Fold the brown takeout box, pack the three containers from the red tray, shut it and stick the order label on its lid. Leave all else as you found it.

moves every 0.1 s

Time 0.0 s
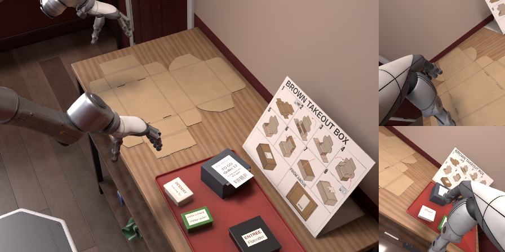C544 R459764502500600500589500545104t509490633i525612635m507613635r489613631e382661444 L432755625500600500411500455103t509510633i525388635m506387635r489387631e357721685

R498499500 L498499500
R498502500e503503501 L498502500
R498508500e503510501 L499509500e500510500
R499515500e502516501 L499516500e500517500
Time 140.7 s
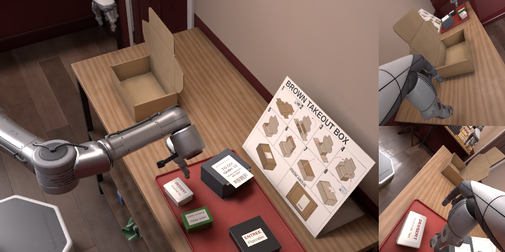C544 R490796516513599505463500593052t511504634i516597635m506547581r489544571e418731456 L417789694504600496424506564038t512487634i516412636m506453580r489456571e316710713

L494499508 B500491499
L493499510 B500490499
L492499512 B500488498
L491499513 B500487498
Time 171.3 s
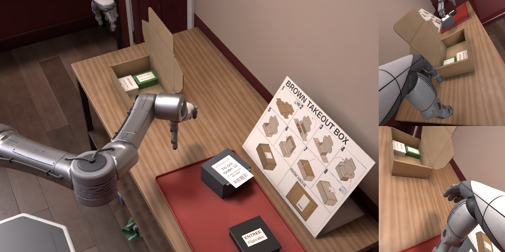C544 R492793546500600500533500594104t508483629i524621629m506621630r489624625e441729445 L416789694504600496423506564038t512487634i516412636m506453580r489456571e319713691

R537501443500515500500t500497499i500502500m500502500
R537501443500515500500
R537501444499515499500
R537500444499515499500e492498489
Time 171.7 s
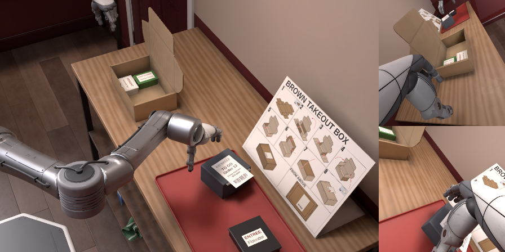C544 R507794522500600500553500585104t508481628i525622629m506622630r489624625e435728437 L416789694504600496423506564038t512487634i516412636m506453580r489456571e319713691

R536501443500515500500e494498492
R536500443500515500500e496499495
R537501443499515499500
R537500443499515499500
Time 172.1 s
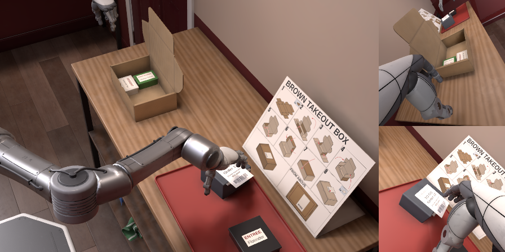C544 R523794499500600500570500572104t508480628i524623629m506623630r489624625e433728433 L416789694504600496423506564038t512487634i516412636m506453580r489456571e319713691

R537501444500515499500
R537501444499514499500
R536503445499514499500
R534506448499514500500e513511519
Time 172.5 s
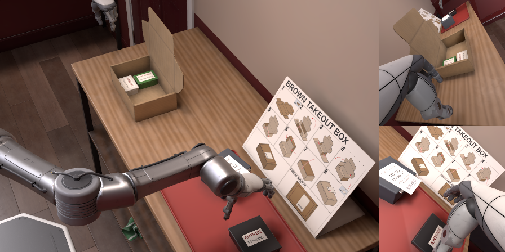C544 R536795478500600500581500558104t508480628i524623629m506623630r489624625e435731435 L416789694504600496423505564038t512487634i516412636m506453580r489456571e319713691

R523515464499513500500
R512521482499511499500
R503517494499507499500
hold
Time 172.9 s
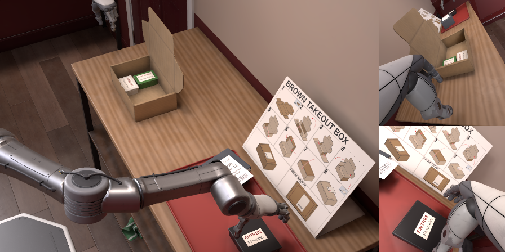C544 R545802465499600500590500543104t508480628i524623629m506623630r489624625e437735439 L416789694504600496423505564038t512487634i516412636m506453580r489456571e319713691

hold
hold
hold
hold
